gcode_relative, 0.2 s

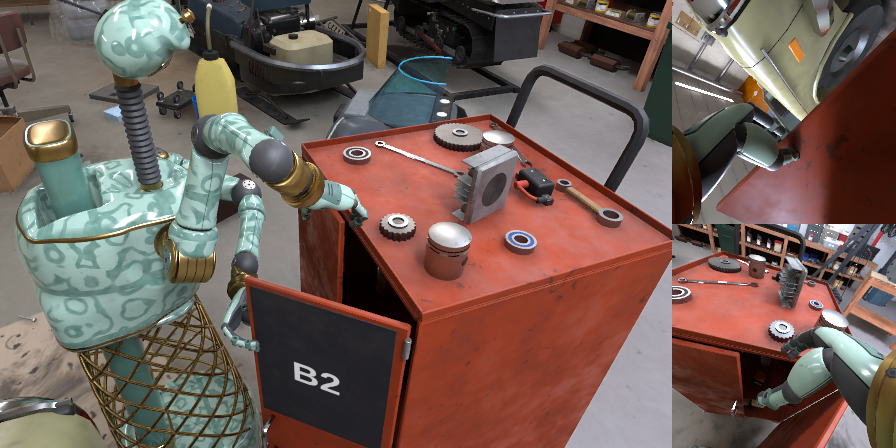R 288 -318 1047, 11 46 -88, 92 -39 -9, 63, tips 13 1 104, 17 77 105, 3 77 106. L 145 -319 813, 29 -96 0, 96 29 0, 7, tips 13 -27 104, 18 -46 106, 3 -47 105. Camera -5 -885 1502, 38 71 -59, 89 -46 2

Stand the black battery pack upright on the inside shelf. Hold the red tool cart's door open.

T2 G91 G1 X1.0 Y1.1 Z0.1 A0.0 B0.0 C0.2 S0.0
T2 M100 (thumb) -1.4 7.6 6.0
T2 M100 (index) 0.4 -5.9 4.4
T2 M100 (middle) -0.4 -2.9 1.9
